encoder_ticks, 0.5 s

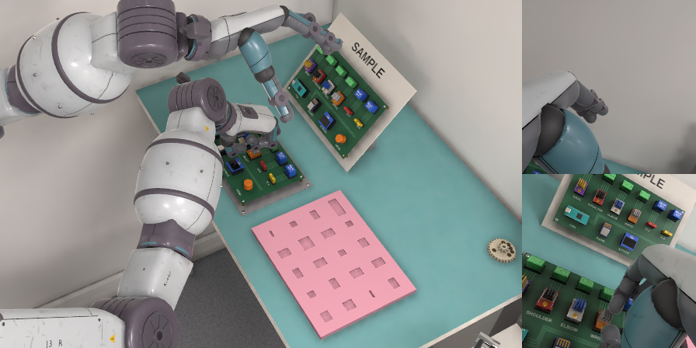R joints 43 12 -33 77 -2 -80 61, 819 -129 865, 5 7 -100, 85 -52 0, 6, tips 24 39 133, 26 77 135, 9 54 92. L joints 62 -1 -50 97 15 -70 83, 709 -326 1266, 21 -72 -66, -97 -10 -21, 119, tips 21 14 152, 30 -130 154, 6 -130 154. Torso joints 568. Base. Camera 35 -747 1988, 51 38 -77, 60 -80 0
2539,2189,1675,2926,2030,1138,2743,6,24,39,133,26,77,135,9,54,92,2750,2034,1484,3152,2217,1250,2988,119,21,14,152,30,-130,154,6,-130,154,568,0,0,2048

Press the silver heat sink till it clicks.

2534,2185,1676,2904,2031,1163,2744,6,24,39,134,26,76,135,9,55,92,2751,2033,1484,3149,2218,1252,2987,119,21,13,152,30,-130,154,6,-130,154,568,0,0,2048
